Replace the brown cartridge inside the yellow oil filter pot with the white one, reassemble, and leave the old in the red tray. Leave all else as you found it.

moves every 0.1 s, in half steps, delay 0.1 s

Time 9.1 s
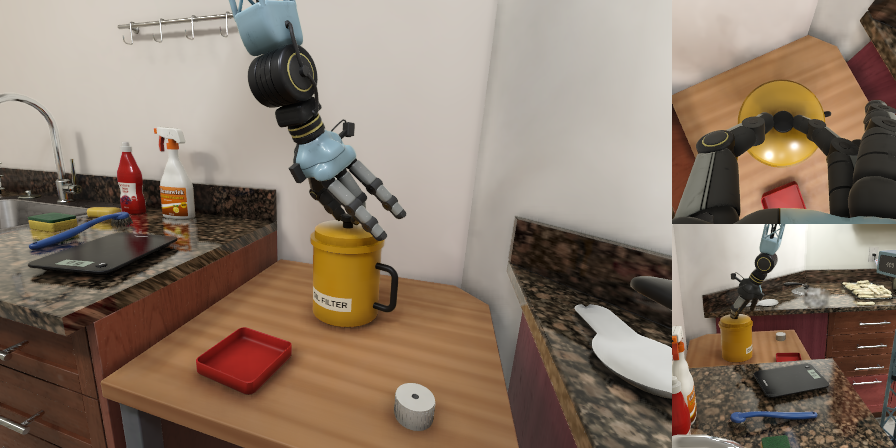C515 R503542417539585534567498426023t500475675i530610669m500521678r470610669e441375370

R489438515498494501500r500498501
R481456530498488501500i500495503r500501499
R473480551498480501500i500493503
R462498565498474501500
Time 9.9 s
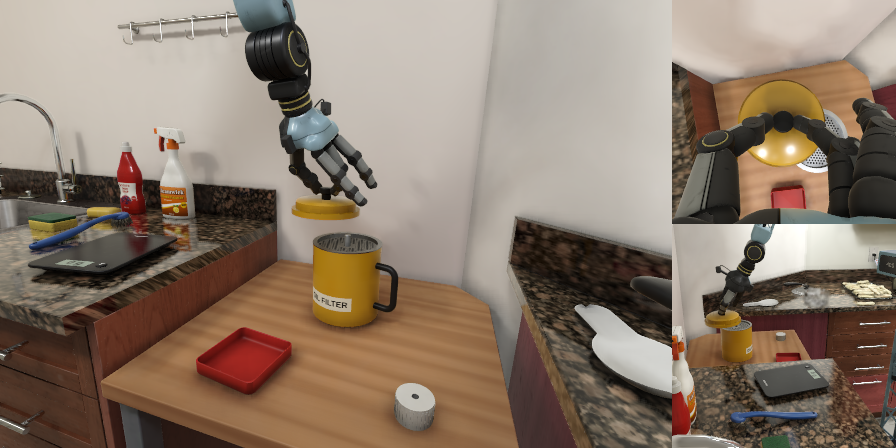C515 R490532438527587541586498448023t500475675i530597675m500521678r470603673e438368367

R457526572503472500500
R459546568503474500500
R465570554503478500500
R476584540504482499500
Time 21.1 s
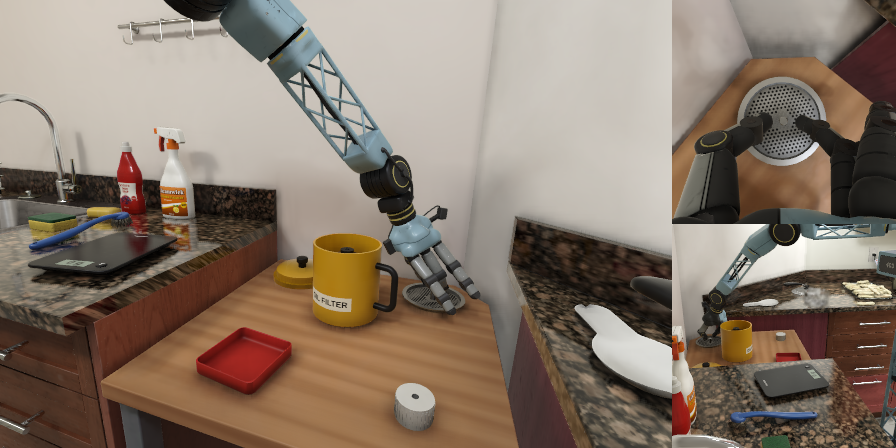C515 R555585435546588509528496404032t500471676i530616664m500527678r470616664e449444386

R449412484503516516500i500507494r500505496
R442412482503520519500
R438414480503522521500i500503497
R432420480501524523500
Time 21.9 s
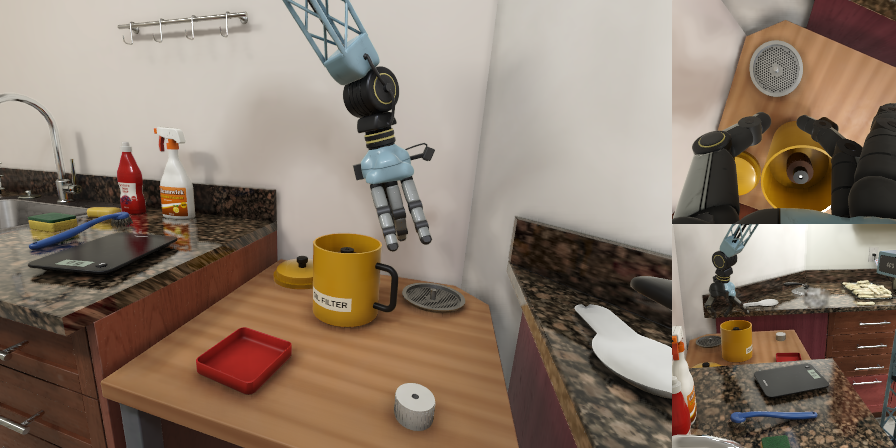C515 R529550427524597503498504400035t500470676i530622660m500528678r470624657e442400384

R424492476497528524500i500504496
R424502476497528524500
R428508478496526522500
R446508484495520518500
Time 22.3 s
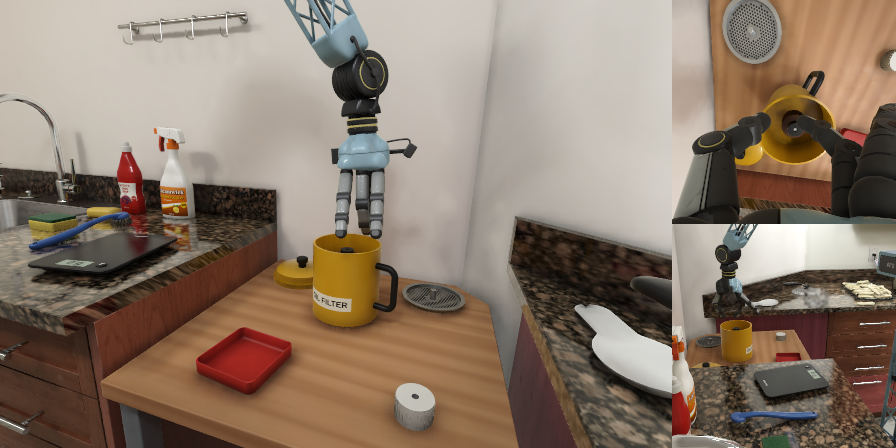C515 R512548421508600499477500403035t500470676i530622660m500528678r470624657e438393384

R467506489496512511500
R485504495498506507500
hold
hold
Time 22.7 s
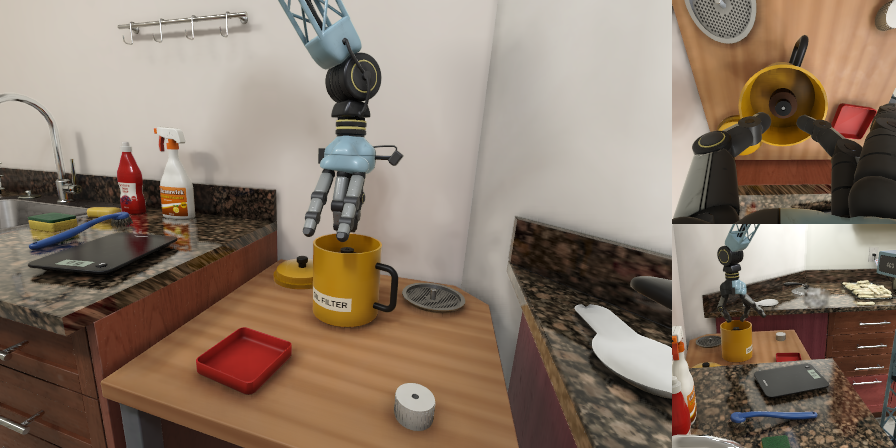C515 R504549419499600496467496406035t500470676i530622660m500528678r470624657e438392384

hold
R502512499
R502526499
R502536499e514524501
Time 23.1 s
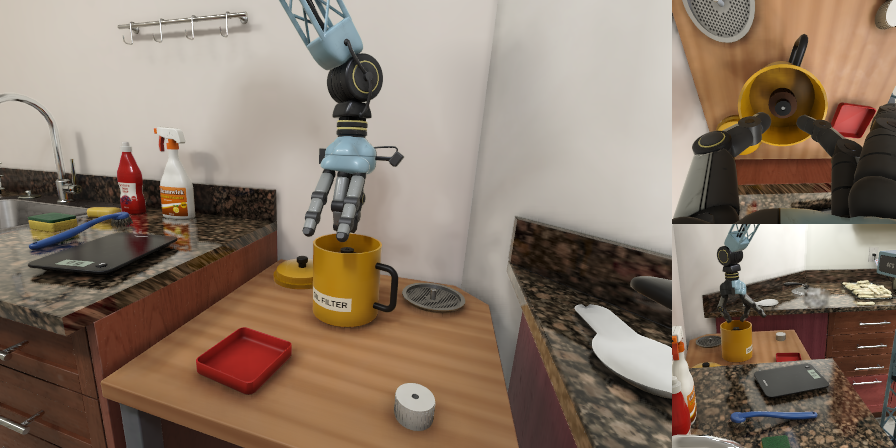C515 R504550418498600496467495406035t500470676i530622660m500528678r470624657e438393384

R502538499e516526500
R502530499
R500520500
hold
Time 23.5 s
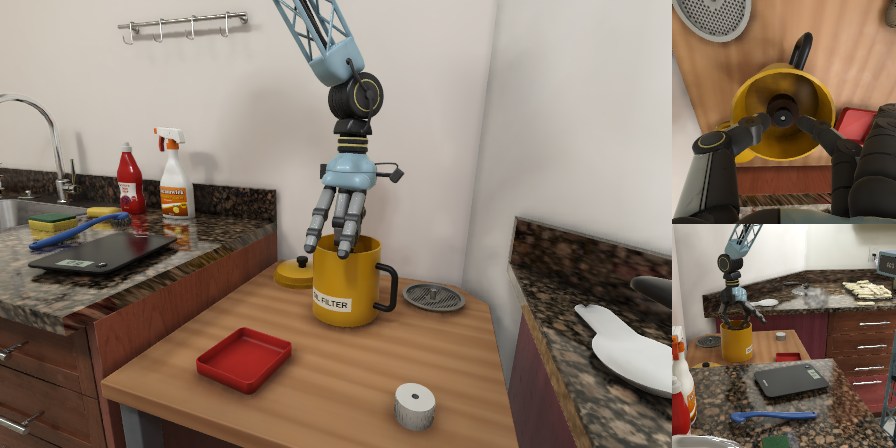C515 R504557418498600495467495406035t500470676i530622660m500528678r470624657e441399385

R500502500
hold
hold
Rt500502500i500503497m500498500
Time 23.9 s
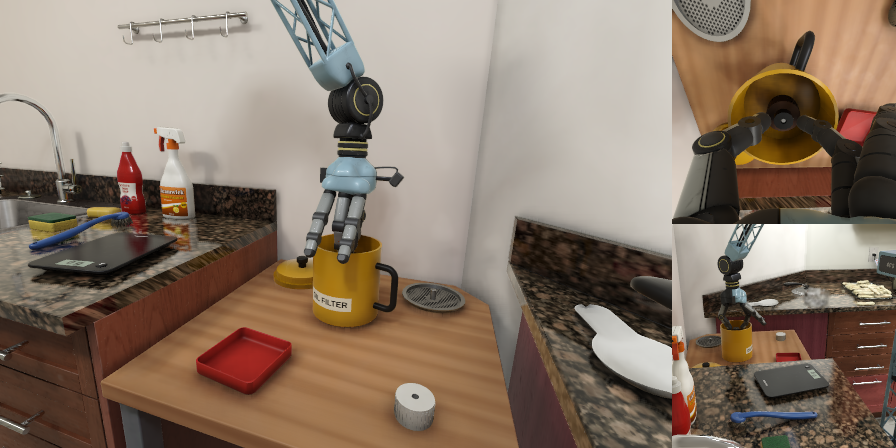C515 R504559418498600496467495406035t500470676i530622660m500528678r470624657e441400385

R499498498t500505500m500495500
hold
R497500500t500505500m500495500
Rt500505500m500495500
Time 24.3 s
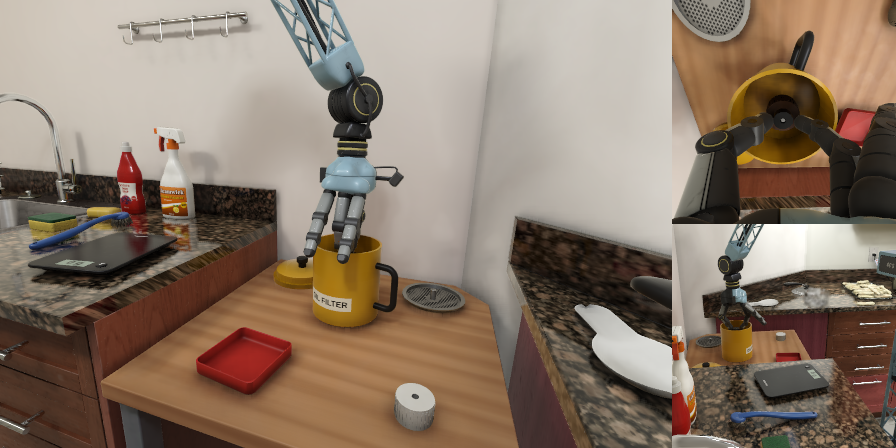C515 R504558418498600496467495406026t500474676i530621660m500523678r470624657e441400385

R500500500t500501500m500495500
R500504500m500495500
R499508498500498500500t500505498i500503497m500493497r500499501
R500512500500496500500t500514495i500500499m500481492r500495505
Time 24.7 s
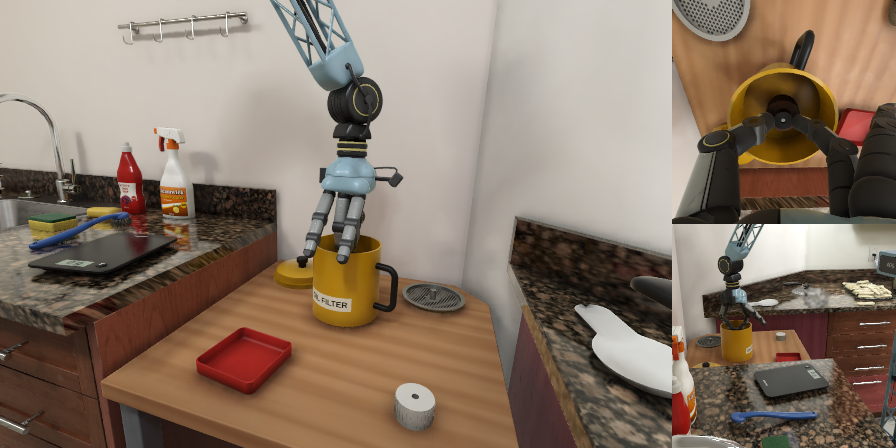C515 R504559418498600496467495406023t500475676i530621660m500521678r470624657e441400385

R500514500500492500500t500522491i500496503m500470485r500493506
R500512500500482500500t500523491i500494505m500467484r500493506
R499512498500470500500i500494504r500492506
R499510498500458500500i500496503r500492506
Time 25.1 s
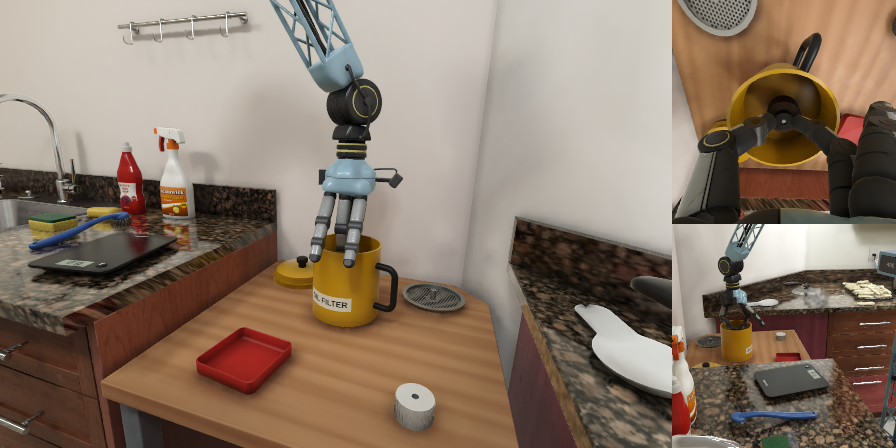C515 R504559418499600496480496402020t500477675i530613667m500520677r470617664e442400384

R499510498499450498500i500496502r500492506
R499510498499448498500i500495503r500492505
R499510498498450501500r500492505
R499512498498468501500i500494504r500493504
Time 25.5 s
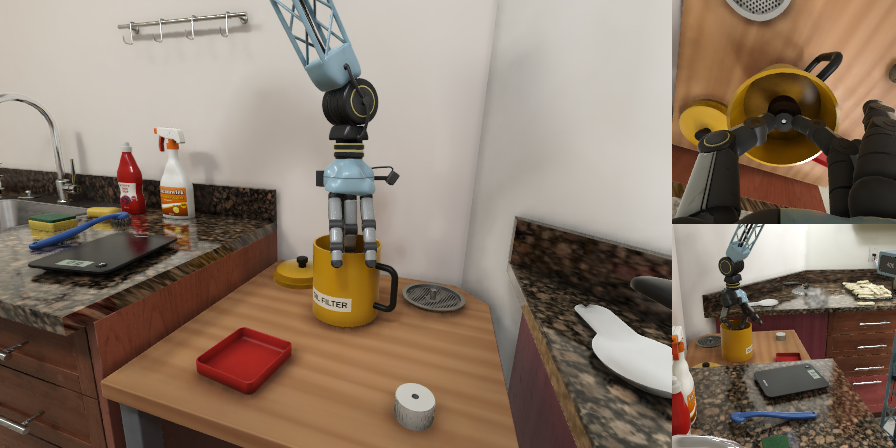C515 R504559418501600496513496401020t500477675i530607670m500520677r470608670e444399382

Ri500494503r500493504
hold
hold
R499508498500480500500t500518493i500496502m500472488r500497501
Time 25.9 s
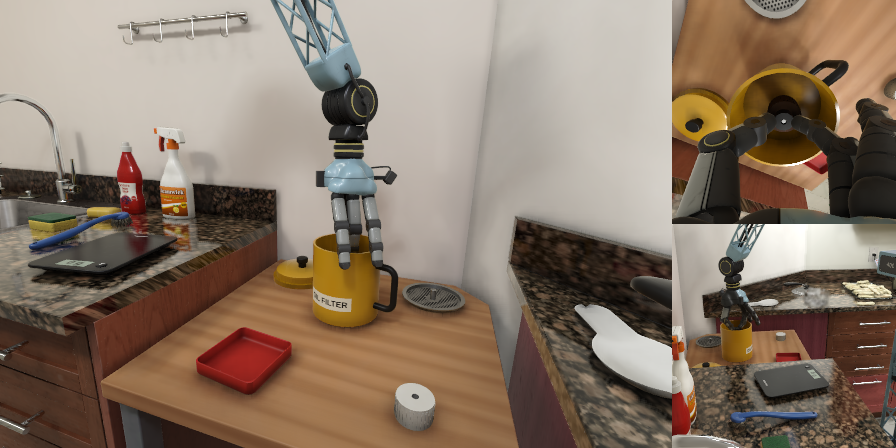C515 R504559418502600496522495403020t500477675i530601674m500520677r470601674e445398381

R499508498500456500500t500516494i500495502m500475490r500497501
R500508497498428501500t500514495m500477491r500497501e527498473
R500506497498404501500t500513496i500497501m500480493r500496501e535492461
R499506496500394500500t500512496i500498501m500481493r500497501
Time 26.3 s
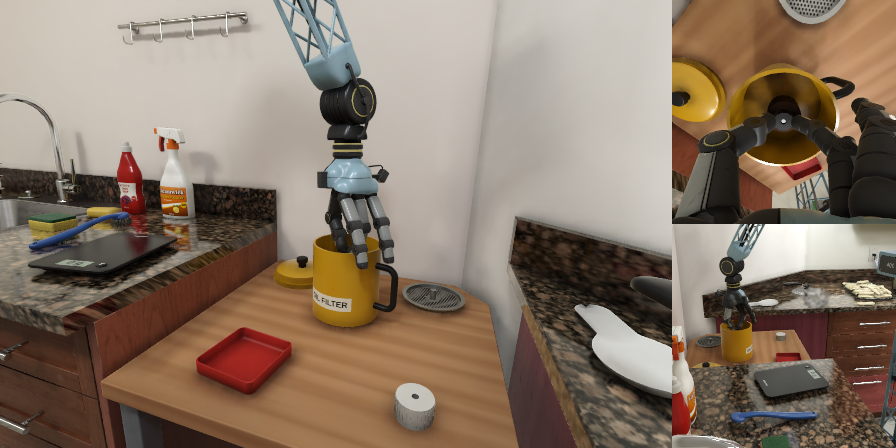C515 R504559418503600497567495426020t500477675i530596676m500520677r470596676e449397376

R499506496499392498500m500482493
R500506497499392498500t500512496e541498453
R500504497498392501500m500483494
R500504494498392501500t500511497
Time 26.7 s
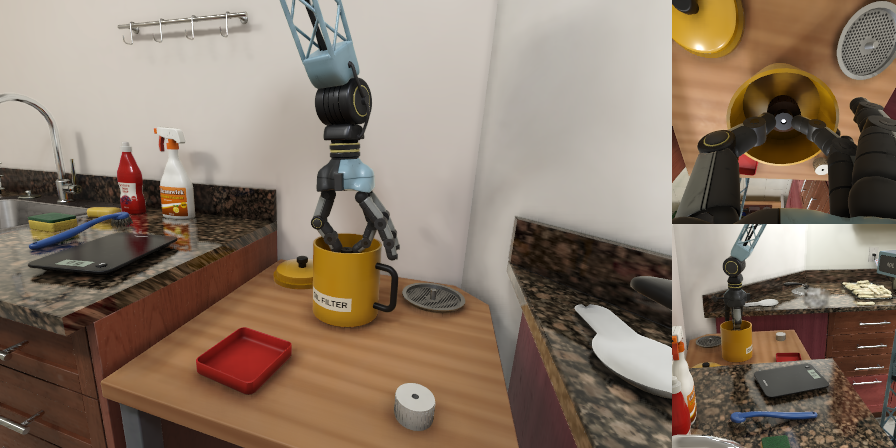C515 R504559418505600499599495487020t500477675i530595676m500520677r470595676e455395369

R500506494500394500500
R500504494500396500500
R500504494498400501500
R502506496498402501500e543522443
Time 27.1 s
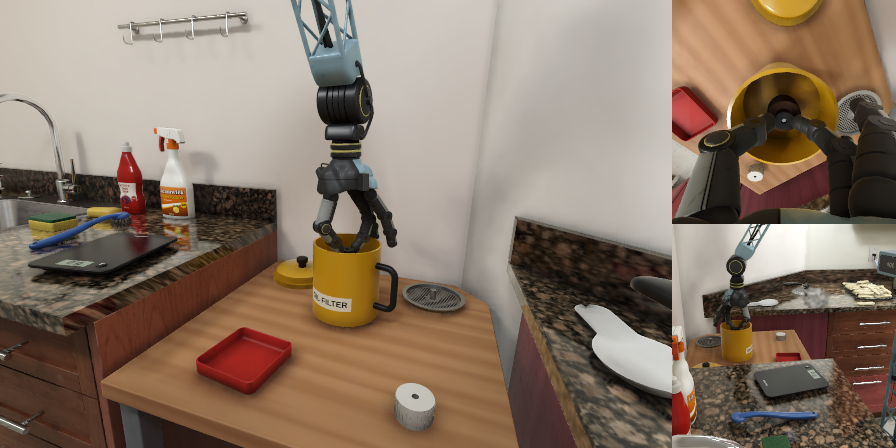C515 R504559418504600503579495562020t500477675i530595676m500521678r470595676e464396359

R502506496500402500500
R502504496500404500500
R502506496500406500500e537530449
R502506496499408498500
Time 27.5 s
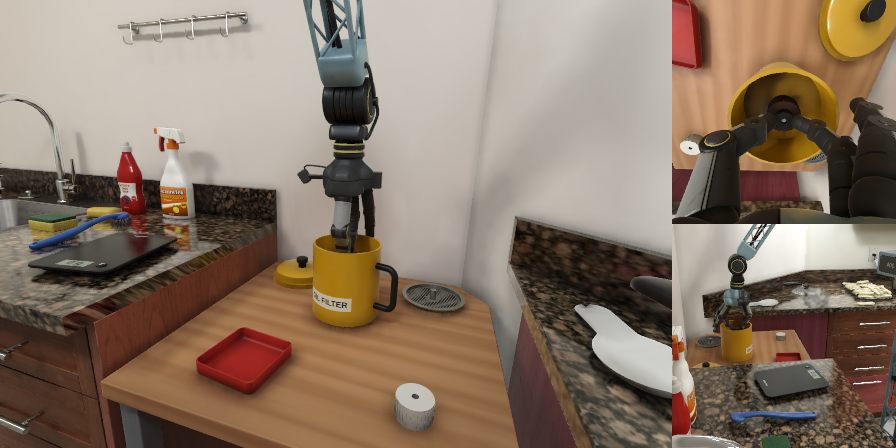C515 R504559418501600505509495599020t500477675i530594676m500521678r470595676e474402345

R502504496497410500500e531534454
R502506496498410501500
R502506496498412501500e530542455
R502506496500414500500
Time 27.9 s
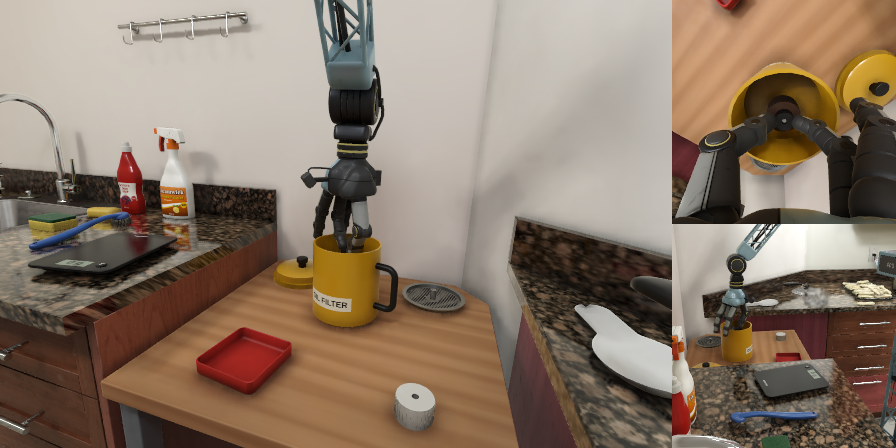C515 R504559418498600504445495583020t500478675i530594676m500522678r470595676e480409336

R502506496500414500500e521538469
R500506497499416498500
R500506497499416498500e514534480
R500506497497416500500
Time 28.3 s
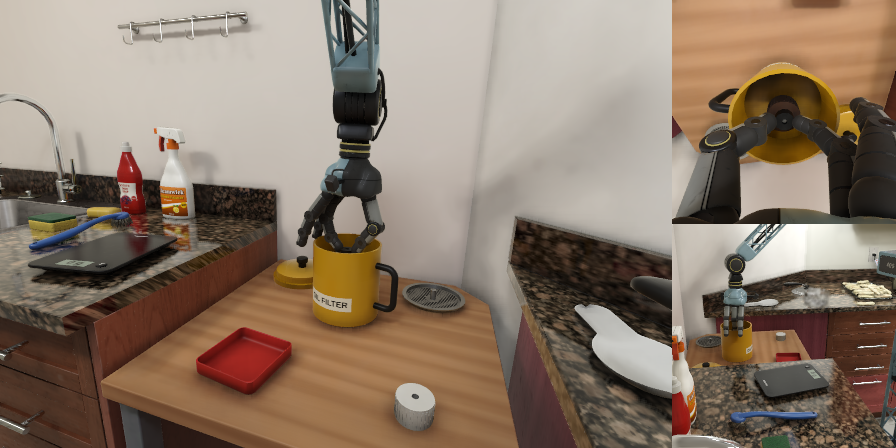C515 R504559418496600502409496541020t500478675i530594676m500522678r470595676e483414331

R502506496498414501500
R499506496500414500500e509528486
R499506496499414498500
R500506494499438498500
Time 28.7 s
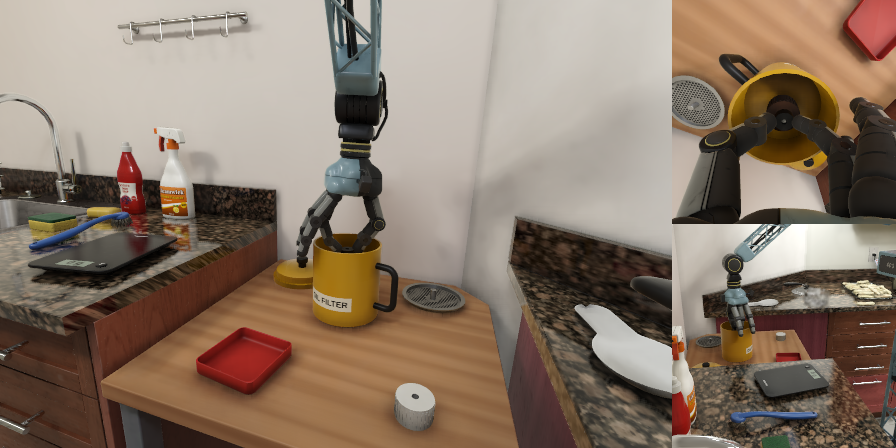C515 R504559419496600500403496478020t500477676i530594676m500521678r470595676e485420328

hold
R502506496498494501500
hold
hold
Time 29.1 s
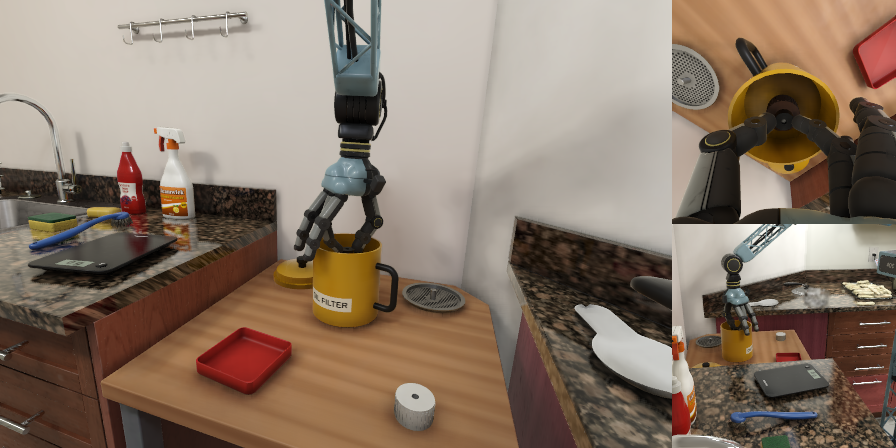C515 R504559419495600498409495459021t500477675i530594676m500521678r470595676e486422328

R500502494t500509497m500484495
R500500494t500504499m500493498
Rt500500499m500501500
R500500497500502500500t500499500
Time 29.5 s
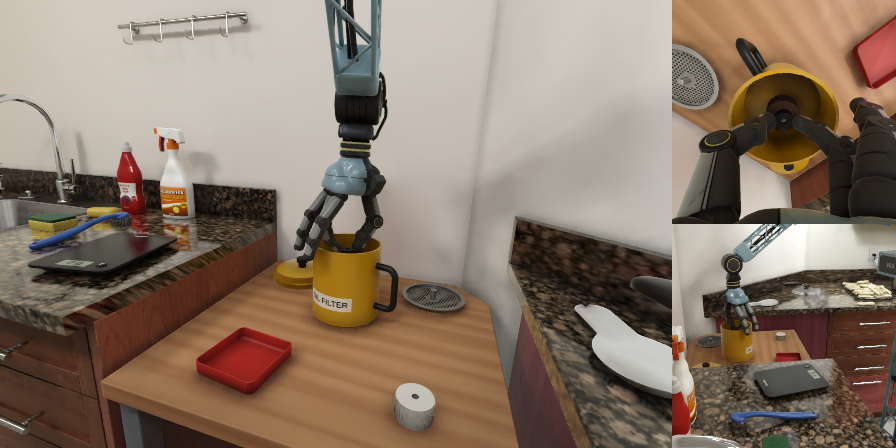C515 R504558418495600498409495459021t500477676i530594676m500521678r470595676e486421328

R500502497500508500500m500501500e502502496
R500502497499518498500t500499500e500500497
R500500497499536498500t500498500m500502500
R499500498500554500500t500494500i500506497m500505500r500506497
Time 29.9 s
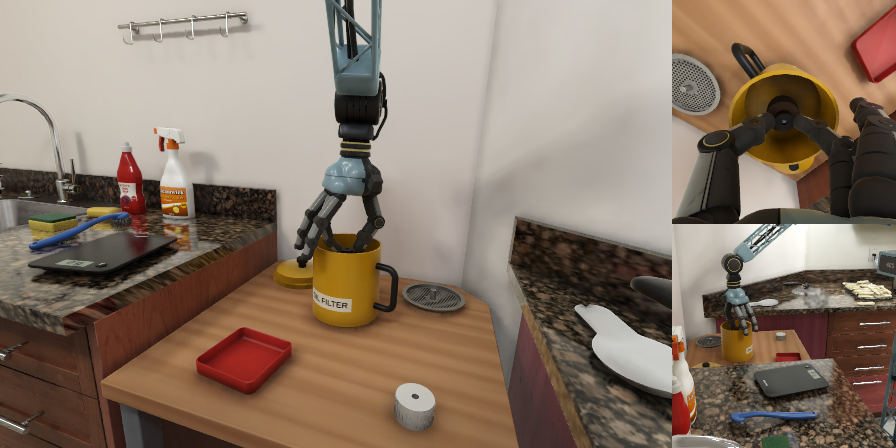C515 R504558418496600499405496469025t500475676i530594676m500523678r470595676e486421327

R499502498501576502500t500494500i500517491m500506500r500517491e478448538
R497500500501594502500i500517491m500504500r500520489e457418575
R500496503500598500500t500498500i500516490r500519488e446418584
R501496502500596500500i500514490r500514489
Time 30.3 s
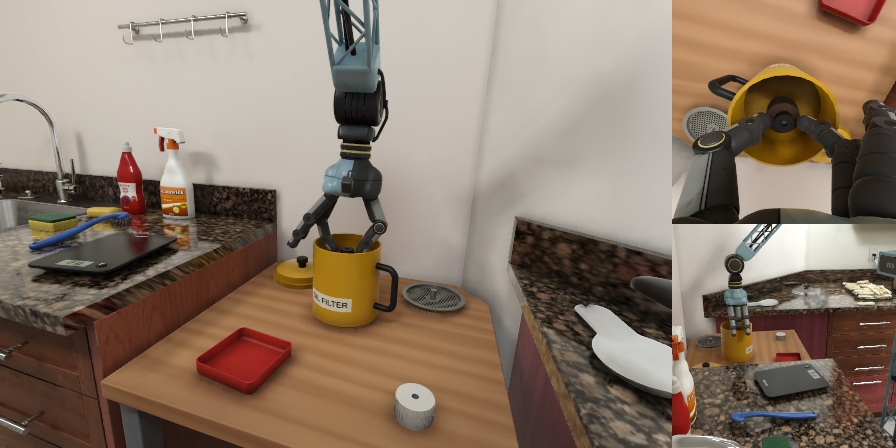C515 R504559418495600502405495530036t500469676i530610669m500528678r470611667e481411336

R502498499500596500500i500512491r500510492
R500500497500594500500i500509493
R497498500500594500500i500504496r500504497
R496498501500596500500
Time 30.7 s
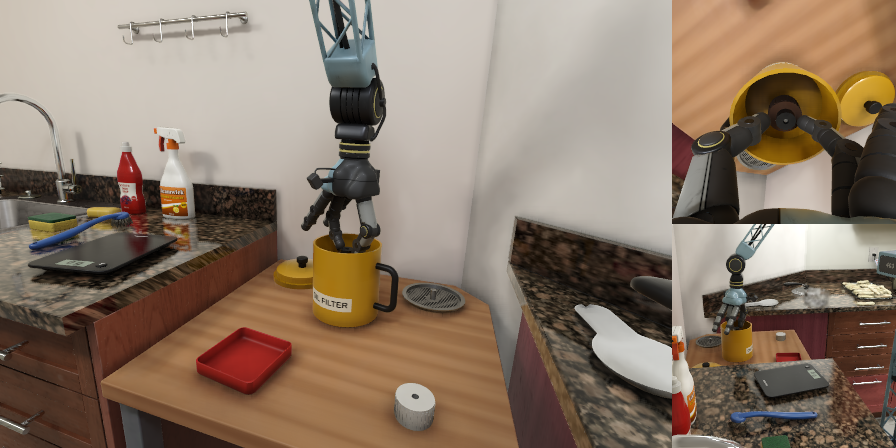C515 R504559418498600504449495586036t500469676i530623659m500529678r470624658e473401347

R497500500500598500500
R498500501500598500500
R498500501500598500500
R498498501500600500500
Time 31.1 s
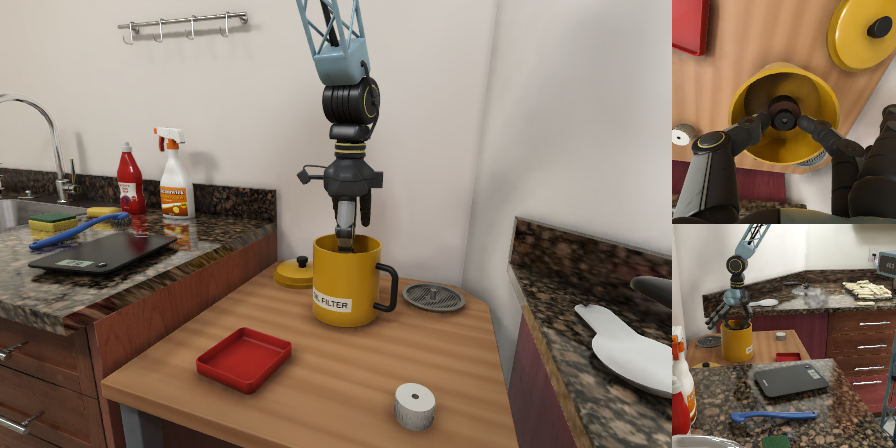C515 R504559418501600505522495597036t500469676i530624657m500529678r470625657e465396357

R497500500500602500500
R498500501500602500500
R498500501500602500500
R498500501500602500500
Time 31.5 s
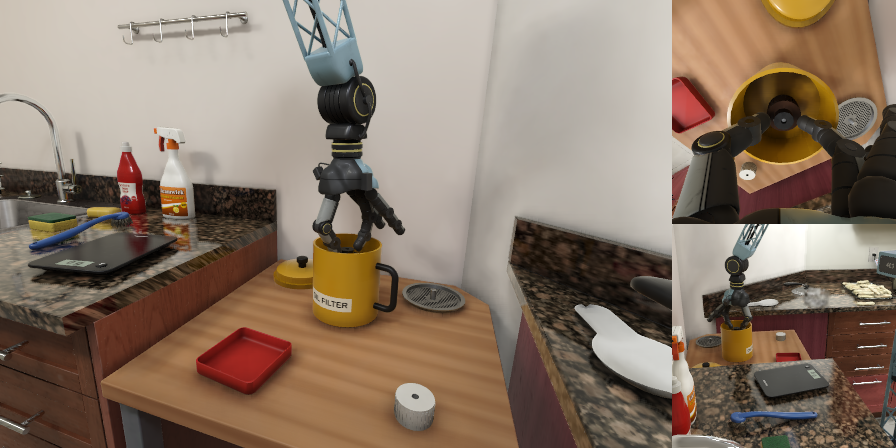C515 R504559418504600502589495545036t500469676i530624657m500529678r470625657e453394371

R497500503500602500500e459506547
R498500501500604500500
R498500501500604500500
R498500501500602500500
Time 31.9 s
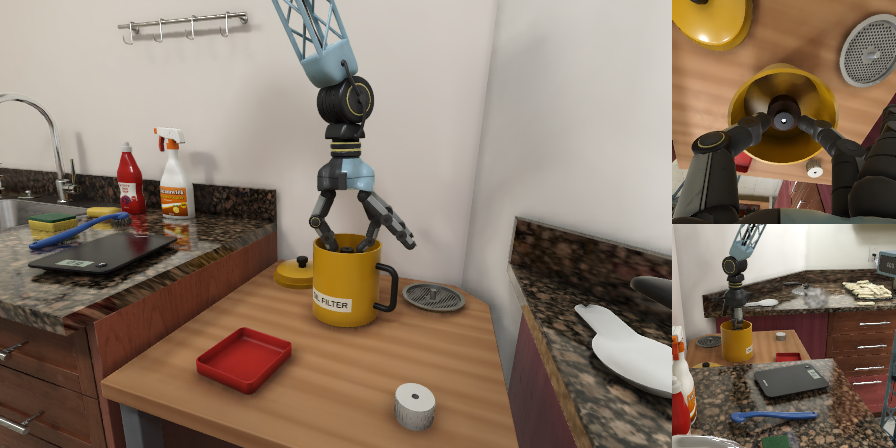C515 R504559418504600499597496477036t500469676i530624657m500529678r470625657e446395379

R500500503500602500500
R498500501500602500500
R500502500500600500500
R501500502500598500500
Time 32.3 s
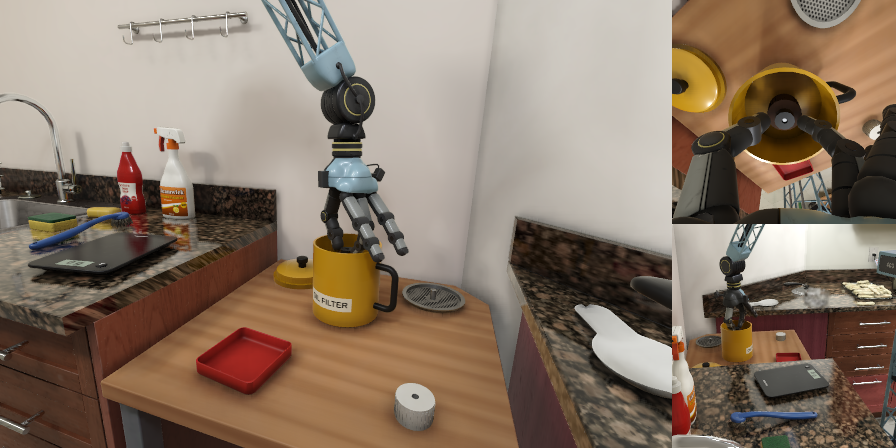C515 R504559418502600496544496410036t500469676i530624657m500529678r470625657e435401390

R501500502500598500500
R500500500500598500500
R500500500500596500500
R500500500500594500500
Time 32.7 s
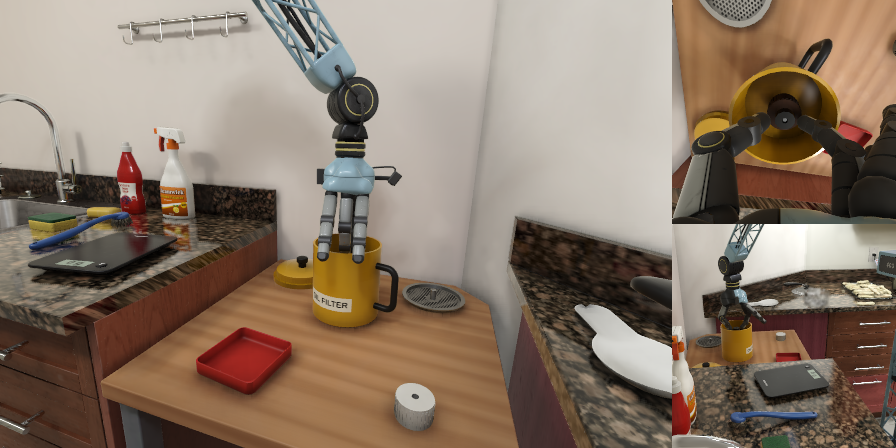C515 R504559418499600496479496402036t500469676i530624657m500529678r470625657e430405394

R499502498500594500500
R499502498501594502500e452548539
R500502497501576502500e445558543
R498500504500536500500
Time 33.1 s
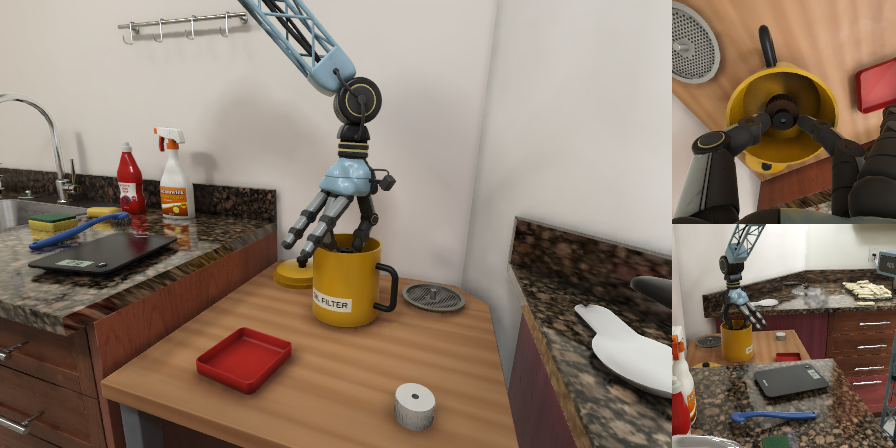C515 R504559418496600498420496440036t500469676i530624657m500529678r470625657e423412401

hold
hold
hold
R502500496t500503500m500497500
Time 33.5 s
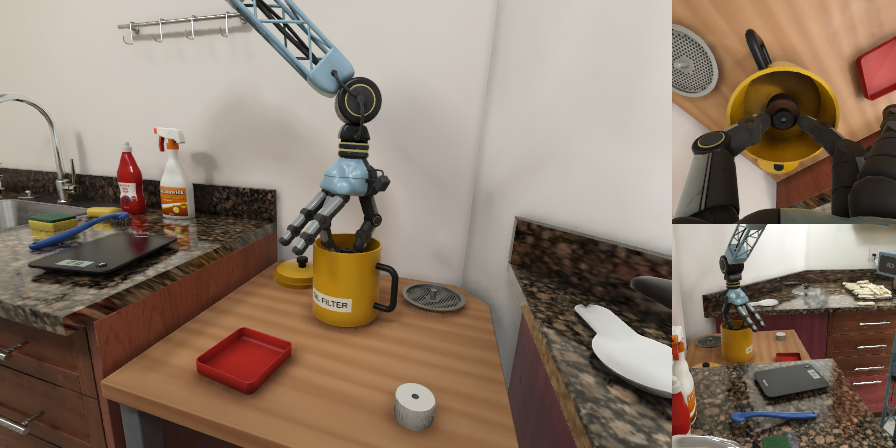C515 R504559418496600498415496447036t500469676i530624657m500529678r470625657e419416403

R506498492t500505500m500495500
R505498493t500505500
Rt500505500m500495500
R497500500500494500500t500505500m500495500
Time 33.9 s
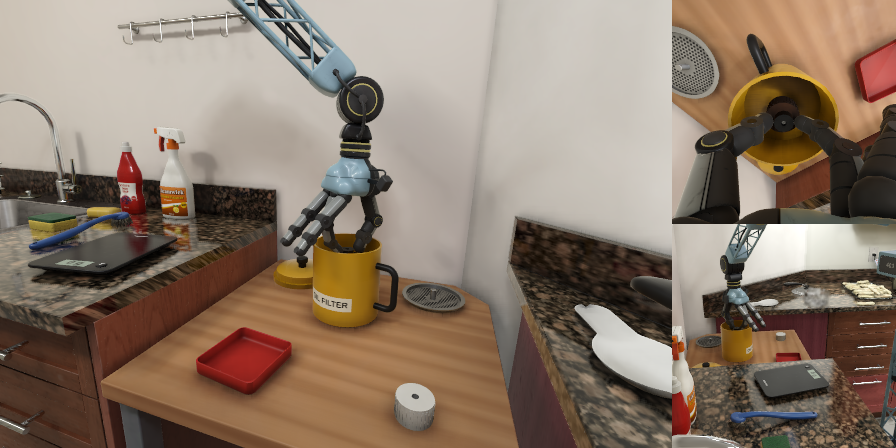C515 R505559417496600498416496447028t500473676i530624657m500524678r470625657e420416403

R500500500500482500500t500505500m500495500
R500500500500464500500t500501500m500499500
R500500500500446500500t500504498i500498502m500493497r500498501
R499500498499426498500t500508497i500494505m500486495r500495505e531464475
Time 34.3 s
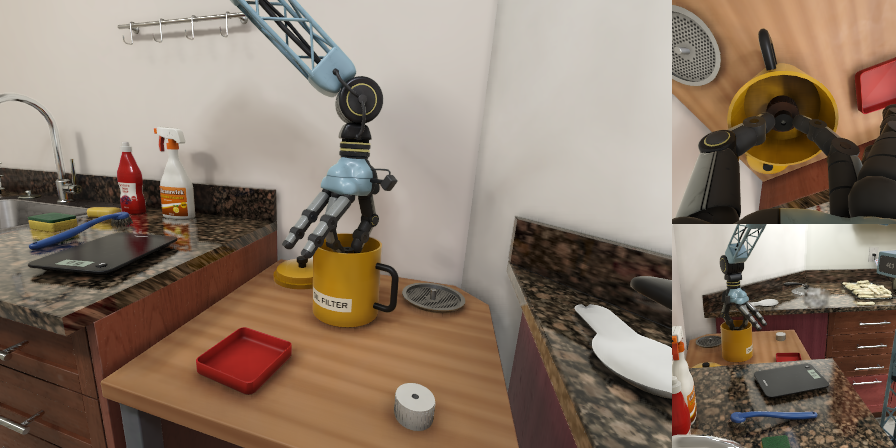C515 R505559417497600497428496431024t500475676i530624657m500522679r470625657e420415402

R497500500499412498500t500512495i500493506m500482493r500493506e540456467
R498498501500406500500i500492506m500484494r500492506
R498498501500406500500t500513496i500492506r500492506
R497498500499406498500i500492506r500492506
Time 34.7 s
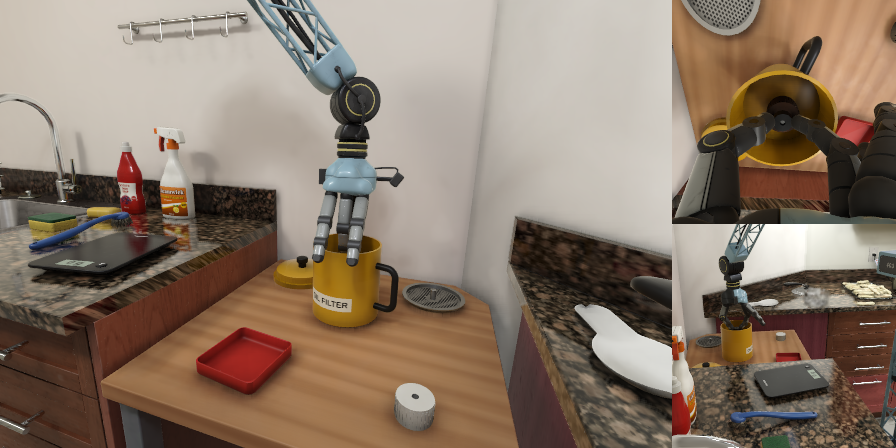C515 R505559418500600496486496401021t500476676i530617663m500520677r470616664e427407397

R496498498499406498500t500512496i500492505r500492505
R496498498498406501500i500492505r500492505
R496498498498404501500i500492505r500492505
R497498497500402500500i500492505r500492505
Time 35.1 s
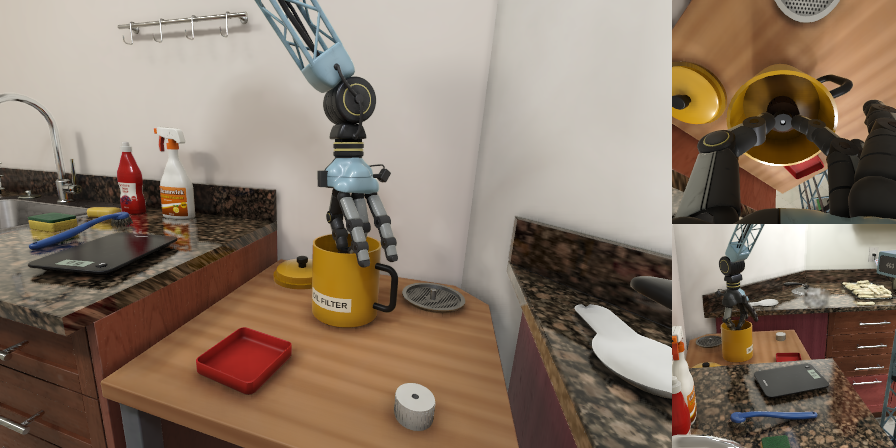C515 R504559418503600496555495417021t500476676i530607670m500520677r470607670e432402392

R497498497500400500500i500492505r500492505
R499498496500400500500i500493504r500494503
R499498496500400500500
R500498494500398500500
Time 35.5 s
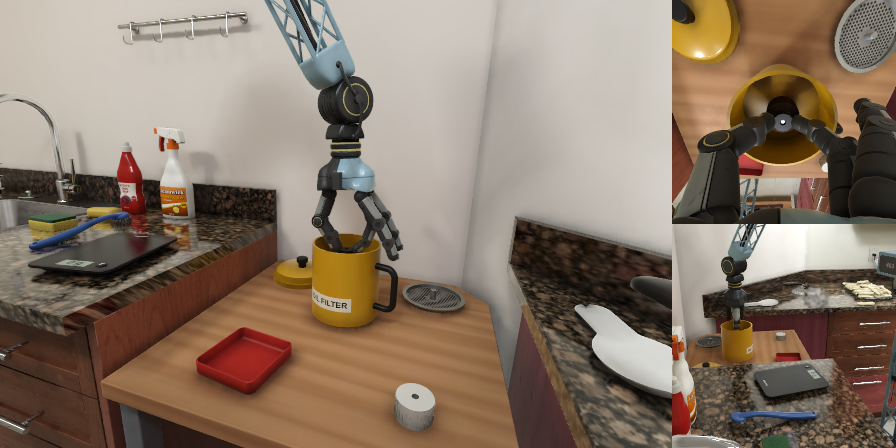C515 R504559418505600499598495479021t500476676i530598675m500520678r470599675e440397385

R502498496500398500500i500499500r500497501
R502498496500398500500
R502498496499396498500
R502498496499392498500i500498501
